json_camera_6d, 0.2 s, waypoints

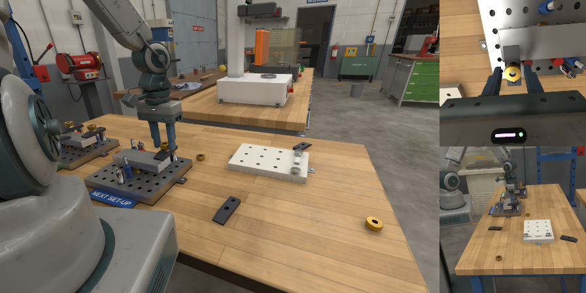R -154 -7 594, 3 90 44, -93 -14 34, 38. Base. Camera 342, -3 -90 -44
{"arm": {"position": [-0.154, -0.007, 0.594], "rotation": [-0.368, 0.418, -0.830, -0.929, -0.140, 0.341], "gripper": 0.038}, "base": [0.000, 0.000, 0.000]}

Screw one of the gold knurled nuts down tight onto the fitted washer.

{"arm": {"position": [-0.154, -0.007, 0.594], "rotation": [-0.083, 0.441, -0.894, -0.996, -0.013, 0.086], "gripper": 0.038}, "base": [0.000, 0.000, 0.000]}
